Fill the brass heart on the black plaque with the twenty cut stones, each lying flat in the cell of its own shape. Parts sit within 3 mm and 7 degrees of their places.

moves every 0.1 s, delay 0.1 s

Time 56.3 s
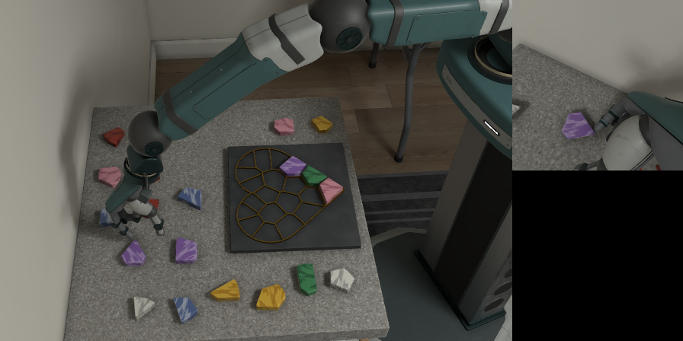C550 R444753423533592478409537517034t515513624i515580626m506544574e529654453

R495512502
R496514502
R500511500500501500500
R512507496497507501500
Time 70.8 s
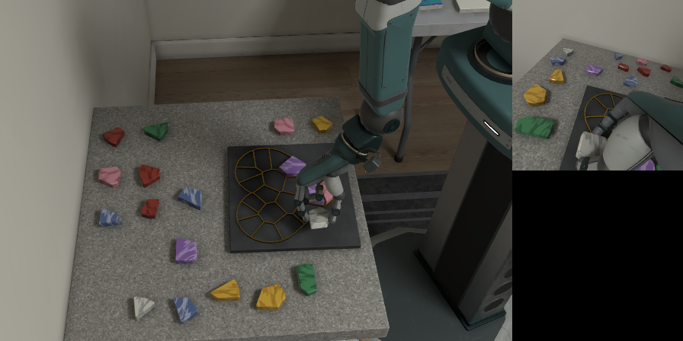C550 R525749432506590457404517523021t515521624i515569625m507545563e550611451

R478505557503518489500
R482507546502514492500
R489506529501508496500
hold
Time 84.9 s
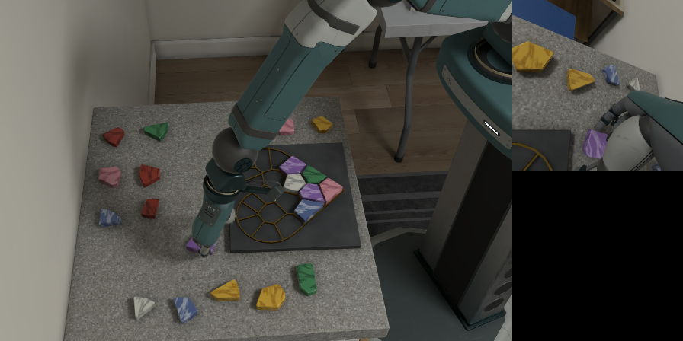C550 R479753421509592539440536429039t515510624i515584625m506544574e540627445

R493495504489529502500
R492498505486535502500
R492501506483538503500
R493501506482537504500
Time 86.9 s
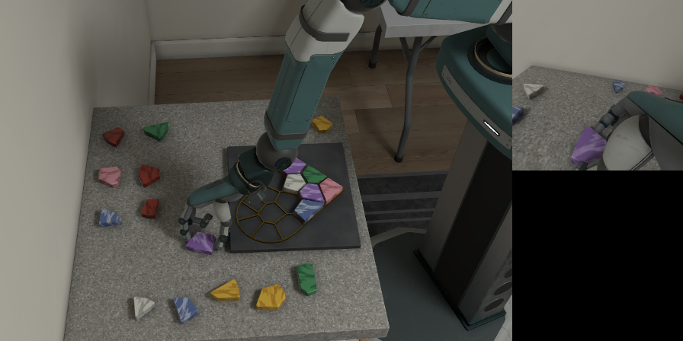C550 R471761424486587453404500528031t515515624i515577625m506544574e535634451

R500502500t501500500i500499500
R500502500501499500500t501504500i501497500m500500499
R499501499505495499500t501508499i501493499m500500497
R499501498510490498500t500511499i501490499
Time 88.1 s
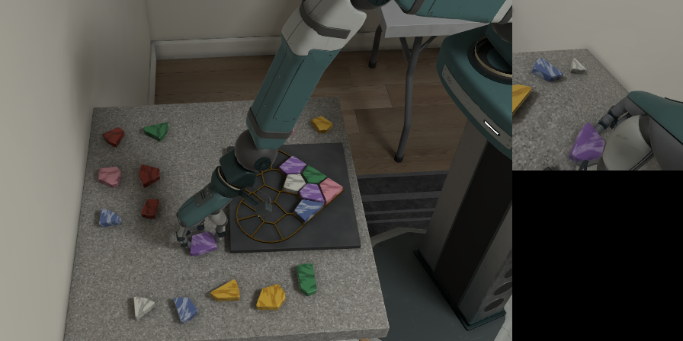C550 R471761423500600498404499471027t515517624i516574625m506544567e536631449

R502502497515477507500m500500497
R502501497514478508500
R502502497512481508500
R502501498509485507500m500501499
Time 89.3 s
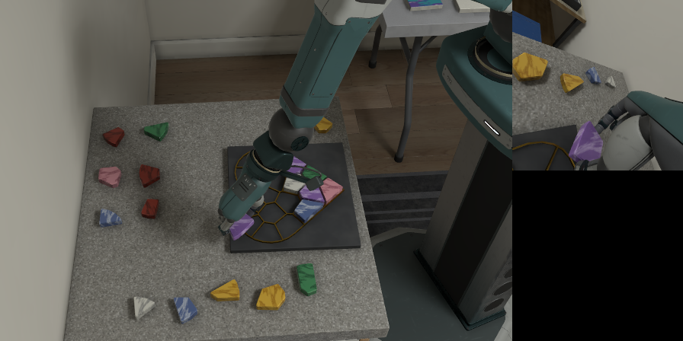C550 R491749427494597523423510437027t515517624i516574625m506545563e546615449

R551504511501504489500
R540506509501503491500
R522506505
R508503502500501498500
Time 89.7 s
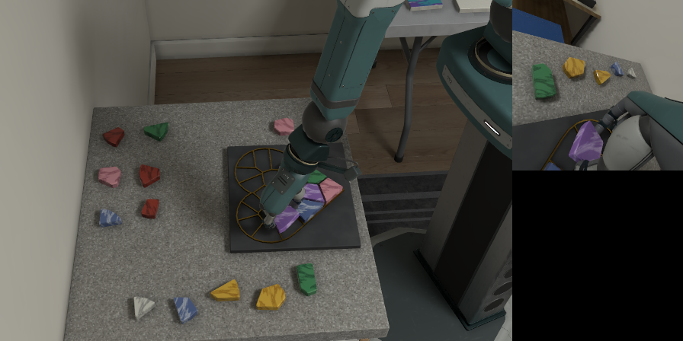C550 R511750431508597524423521440027t515517624i516574625m506545563e551610449

hold
hold
R499504500501501497500
R499506501501503495500
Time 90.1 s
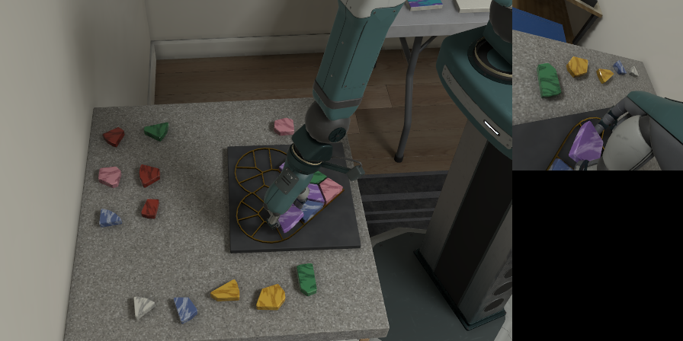C550 R512751431510597524422522441027t515517624i516574625m506545563e551610449

R499509501
R500510500
R500509500
R499506500
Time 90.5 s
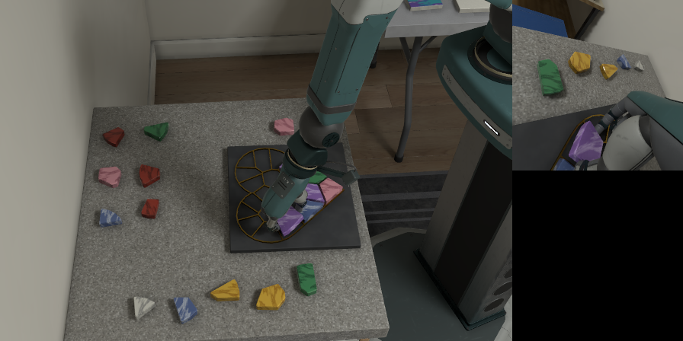C550 R512754431514596524422526443027t515517624i516574625m506545563e549612448

R500505500
R500504500
R500503500
R499502499
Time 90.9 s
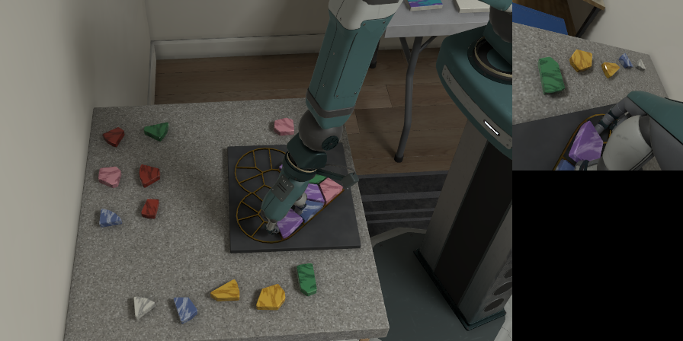C550 R512756431514596524422526443027t515517624i516574625m506545563e548614448

hold
hold
hold
Rt500505500i500495500
Rt501500500i500500501
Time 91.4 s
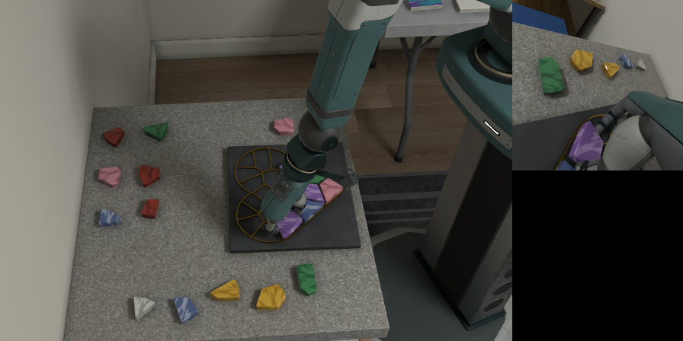C550 R512756431514596524422526443027t515517624i516574625m506545563e548614448

R500499500t500498500i500502500
R500497500t500496500i500504500
R500493501t500493500i500508499m500499503
R500489501t501495500i500508500m500499506
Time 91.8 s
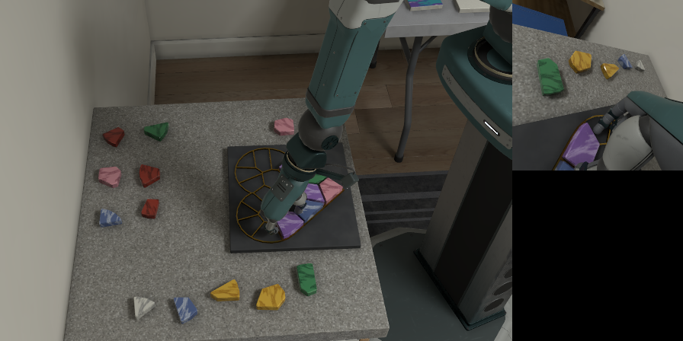C550 R512755431514596524422526443032t514514624i516577625m506545563e549613448

R500486500t501497500
R498485502500501499500m500500506
R488491511499508498500m500500506
R475498523498516497500
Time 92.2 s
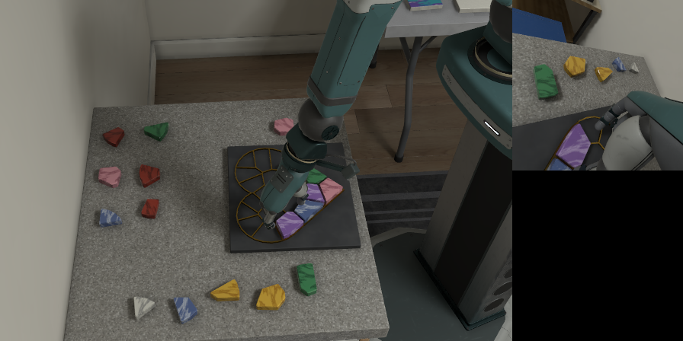C550 R511749432515596524421526444039t515510624i516583625m506544570e552609449

R462503535496524496500m500500503
R455503543495529496500
R452502547495530496500m500500501
R452502548495530497500
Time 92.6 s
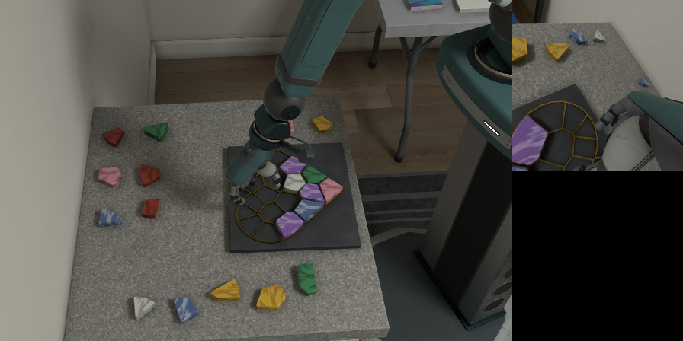C550 R496749446527596511408529474039t515509624i516583625m506544574e547611458

R452501548495529498500
R453502548495528498500
R453505548495527498500
R453509548495526499500
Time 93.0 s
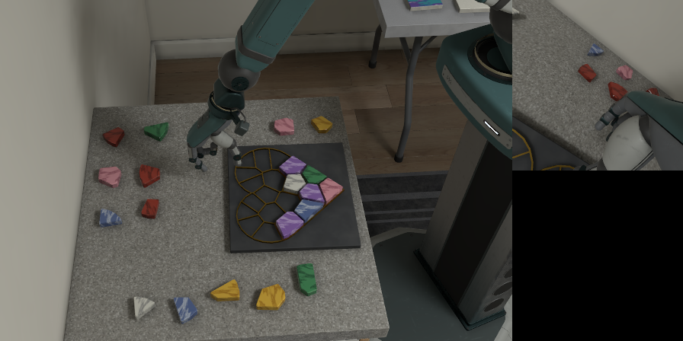C550 R476749464531594491406532511039t515509624i516583625m506543574e540618470

R454508548495525500500
R454506547495525501500
R454504547495524501500
R456505545495523501500
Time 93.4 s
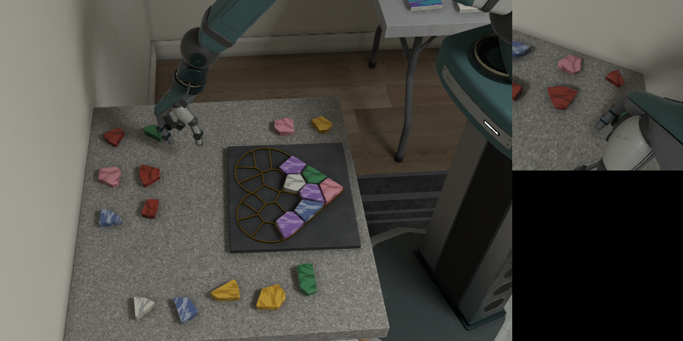C550 R457752483525593473416535542039t515509624i516583625m506543574e533631481

R462504539496520501500
R471503531497515501500
R484502518498509502500
R494502507
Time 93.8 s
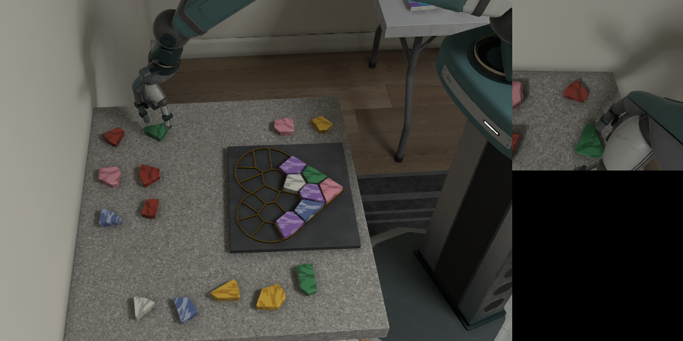C550 R442753497517591462429538560039t515509624i516583625m506543574e529645489

R499501501500500501500
hold
R500502500
R500507500
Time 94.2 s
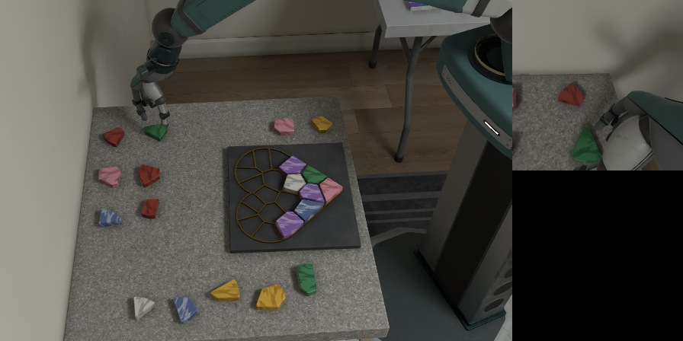C550 R442753498515591462430537560039t515509624i516583625m506543574e529647490

R501511499
R501513499
R501511498500498500500
R502507488503488498500
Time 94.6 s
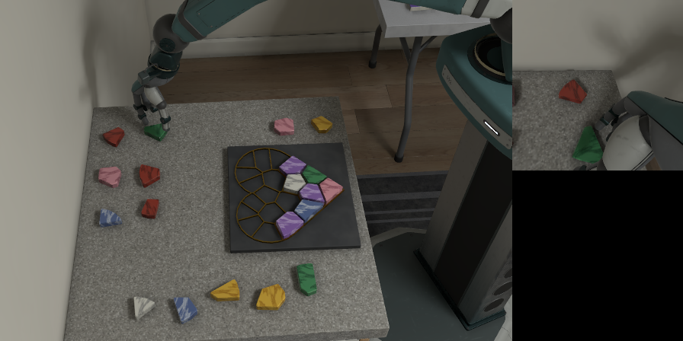C550 R442757498515591462429537560039t515509624i516583625m506543574e529649490

R504502477505478496500
R507500475507472496500
R509500481506473497500
R507499489504483498500
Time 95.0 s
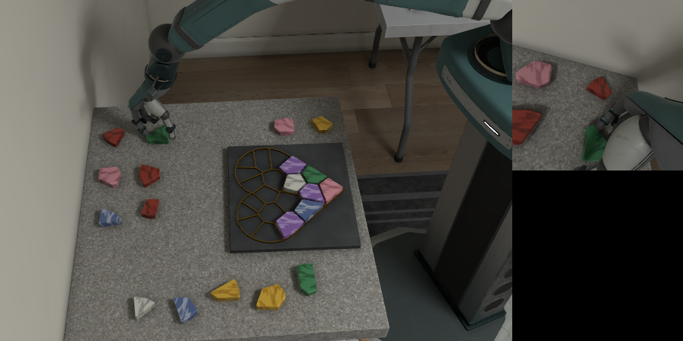C550 R444758490530592476415537538039t515509624i516584625m506543574e528650486

R503497496
R500491499500499500500
R500487500500498500500
R500491500503491503500
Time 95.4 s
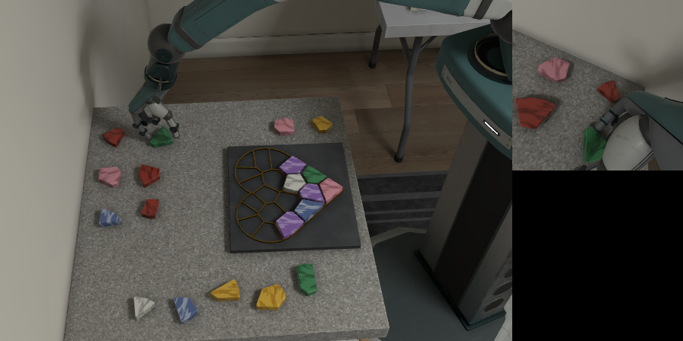C550 R446755489533593481412537530039t515509624i516584625m506543574e528648484

R500499499506483506500
R500502498509475509500
R500503498512470511500
R501504498515468513500
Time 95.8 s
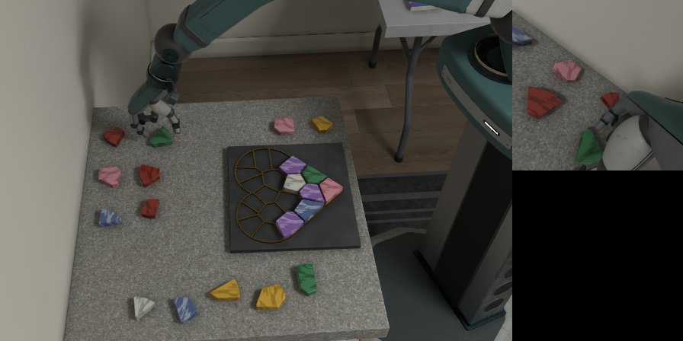C550 R445754489526596499404526508039t515509624i516584625m506543574e529643483

R502504497516469515500
R503503498518471517500
R504503498519473517500
R504504499517478516500
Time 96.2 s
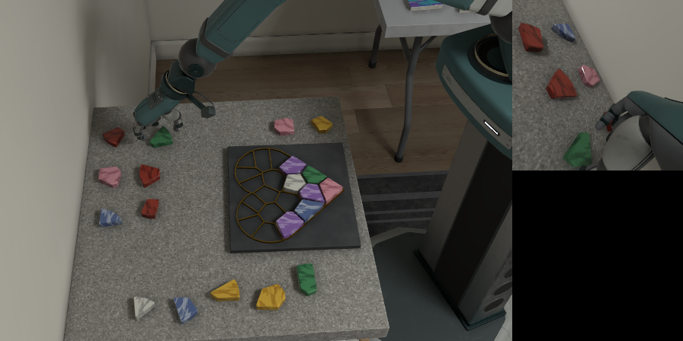C550 R445755490498595530405508469039t515510624i516584625m506543574e531637481

R503506499514484514500
R501505499508491508500
R500503500503497503500
hold
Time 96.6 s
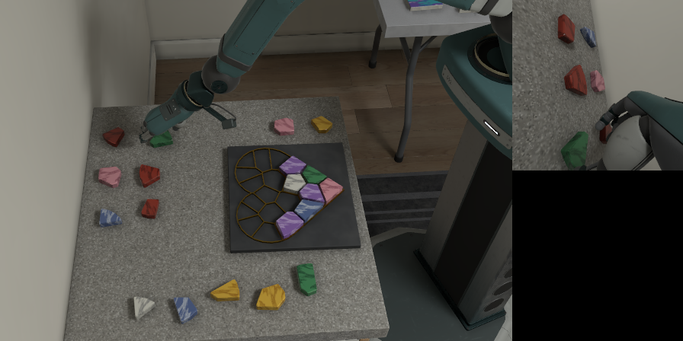C550 R445756490477587543412501452039t515510624i516584625m506543574e531636480

hold
R501507500503497502500t500505500i500495500
R502513499507494504500
R502516499506495503500
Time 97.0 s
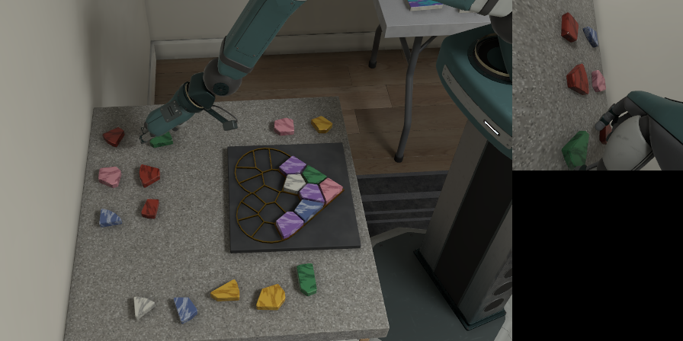C550 R445757490474585545414500449036t515511624i516582625m506543574e531637480

R500512500t500504500i500495500
R500508500i500495500
R500503500500500501500t500503500i500495500
Rt500499500i499500500
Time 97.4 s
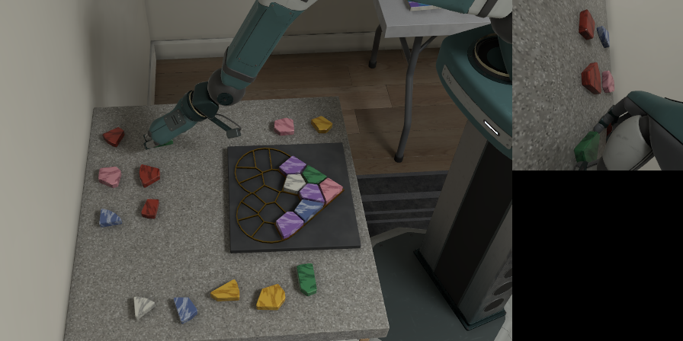C550 R446761490470583547416500446030t515515624i516576626m506543574e529640480

R500501500500500500500t500503500i500497500m500500499
R500500500t500508499i500493499m500500497
R500498500t500511499i501489498
R500492500m500500497
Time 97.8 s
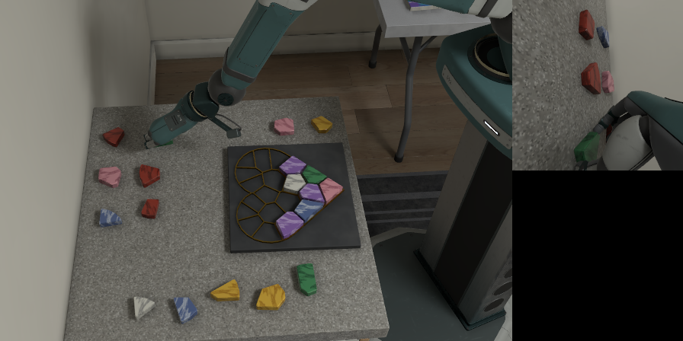C550 R446761490470583547416500446028t515516624i515575626m506544573e529640480

R503486499t500511499i501488498m500500497
R515483496503497499500i501489498m500500497
R530483491506493497500m500500497
R545484486508490495500m500500497
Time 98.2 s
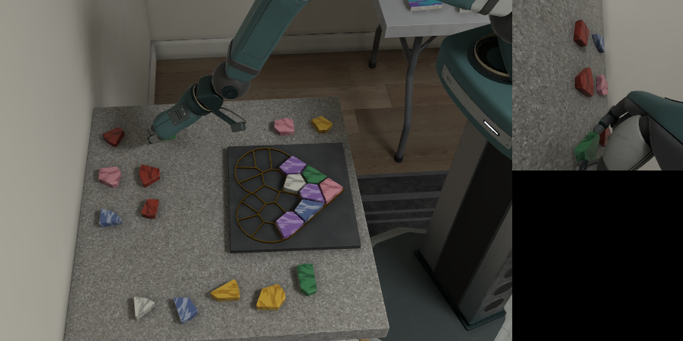C550 R450755488469582548417502444027t515517624i515574625m506544569e531635479

R555485484509488495500
R560492483510487495500m500500497
R561498483510486494500
R560502483510486493500t501511498m500500497
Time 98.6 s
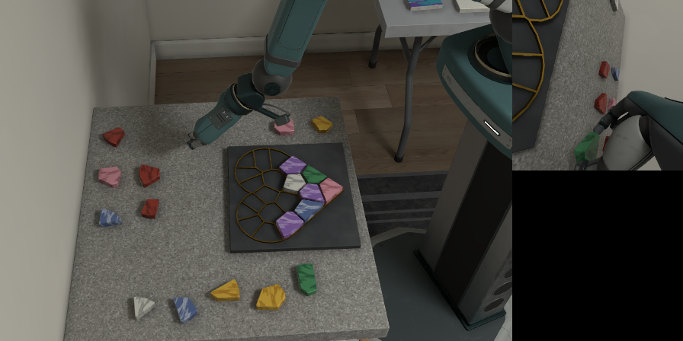C550 R472749482466578553429516431027t515517625i515574625m506544566e538621476

R561502484509485493500
R561502483509485493500
R559502484508486493500m500501499
R550504486506488492500
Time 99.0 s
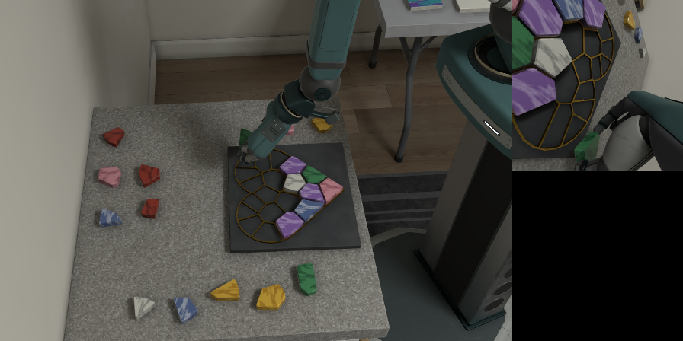C550 R497749474461574555447531421027t516517624i515574625m506544563e543614471

R540505489504491492500
R523504494502495495500
hold
hold
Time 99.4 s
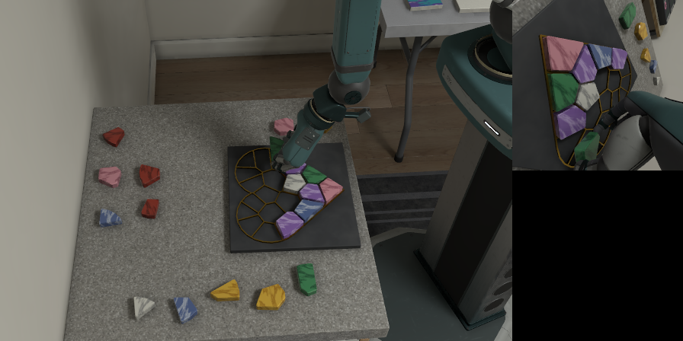C550 R511750471461574555459539418028t516517624i515574625m506545563e546611467

hold
R501504501501498502500
R503507502502496505500
R502509502502497504500
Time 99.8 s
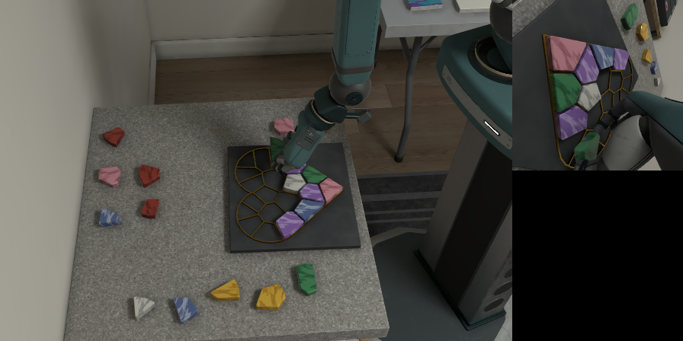C550 R511751471459573555460539417028t516517624i515574625m506545563e545611467

R501509501
R500508500
R500507500
R500505499
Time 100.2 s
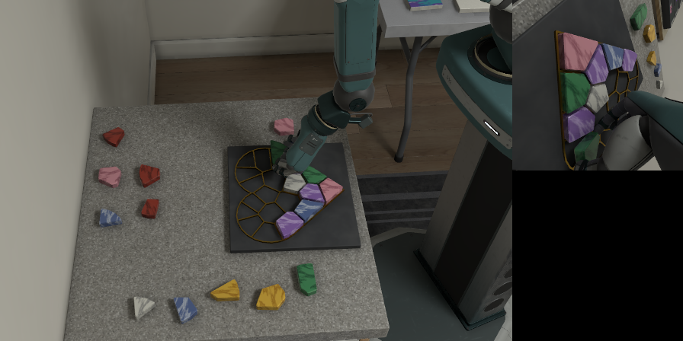C550 R511754471456571555460539417028t516517624i515574625m506545563e542616467

R499504498500499500500
R499503498
R500502498
R500502499
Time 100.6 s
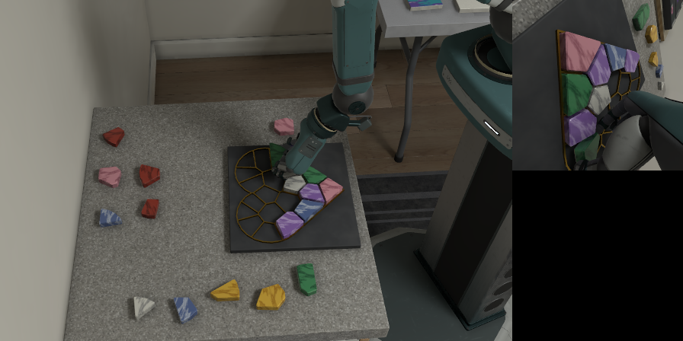C550 R511756471455571555461539417028t516517624i515574625m506545563e541617466

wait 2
R500501499
Rt500509499i501493499
Rt500503500i500498500
R500500500t500499500i500501500
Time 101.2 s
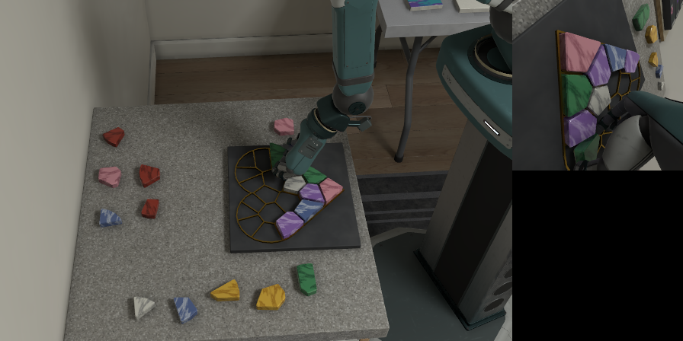C550 R511756470455571554461539417028t516516624i515573625m506545563e541617466

R500499500t500497500i500503500
R500497500t500495500i500505500
R500493500t500495500i500507500m500499505
R500489500t500498500i500505500m500498507
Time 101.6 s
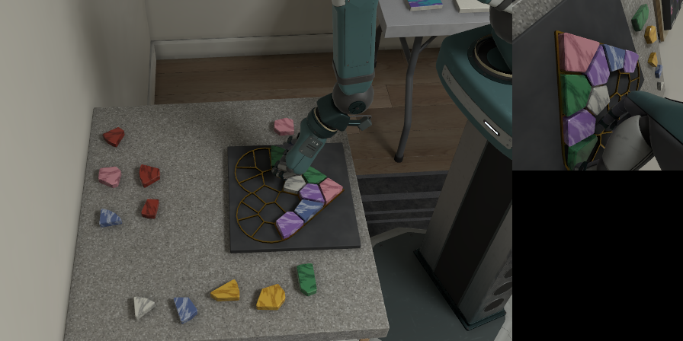C550 R511755470456571554461539417032t515513624i515576625m506545563e541616466

R500485500m500498508
R499485498499501499500t500501500m500500506
R492490491496506492500m500501505
R482497482492512485500
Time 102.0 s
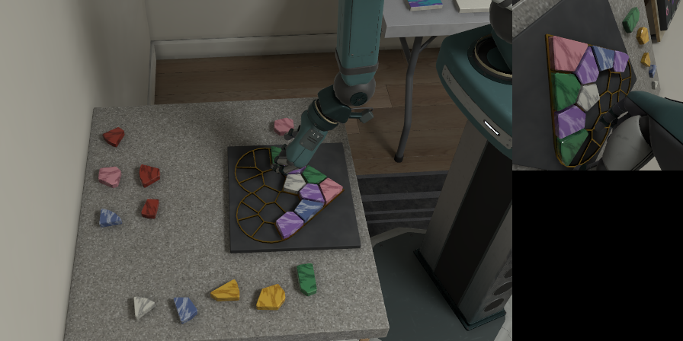C550 R511749470456572554461539417036t515511624i515581625m506542571e546610466

R470501467489518481500
R462501453488522481500
R458502445488524484500
R459503444490523488500
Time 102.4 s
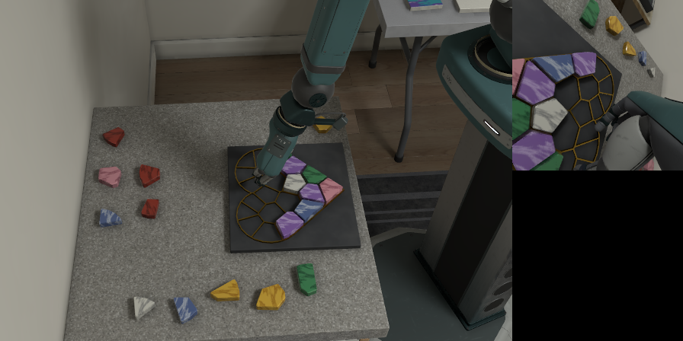C550 R501749458487586549451538422036t515511624i515581625m506544574e548609462

R460503444491522492500
R460503444491522494500
R460504444491523495500
R460504444491523496500
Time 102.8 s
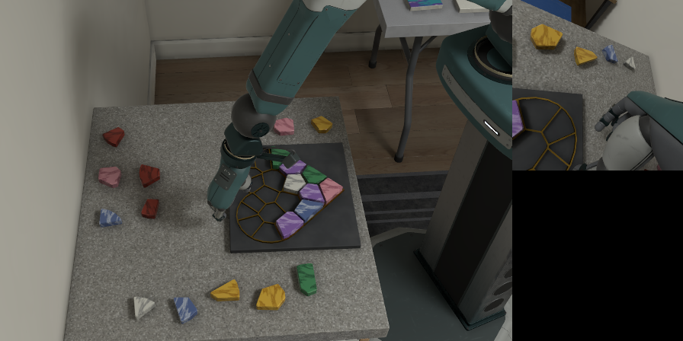C550 R484750435514592537432536436036t515511624i515581625m506544574e542619452

R460504446491523497500
R460504446491523498500
R460505446491524499500
R461505447490523500500
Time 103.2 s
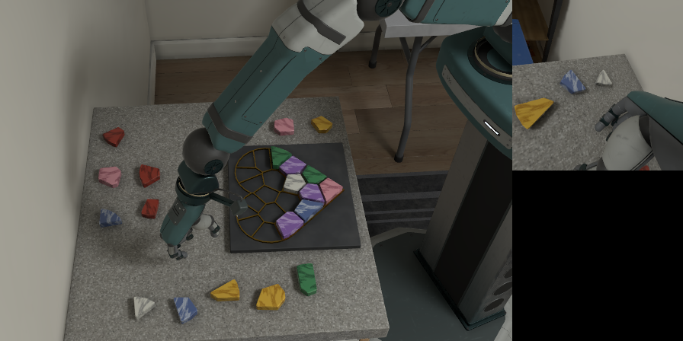C550 R468751412529594518416534457036t515511624i515581625m506544574e537635444

R466504456491520500500
R474503465492517500500
R485503480495510501500
hold
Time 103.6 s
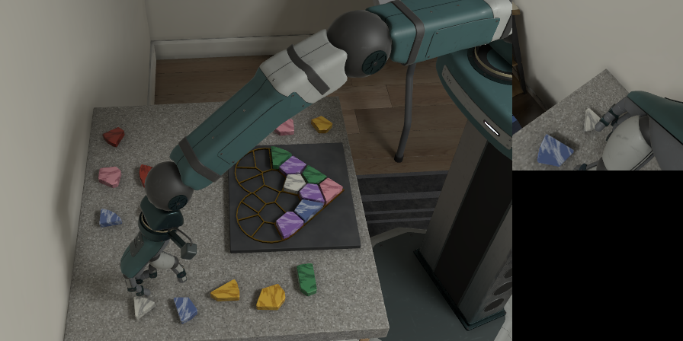C550 R454752392533594498407532480036t515511624i515581625m506544574e534655437

R499501499
hold
hold
R500506501
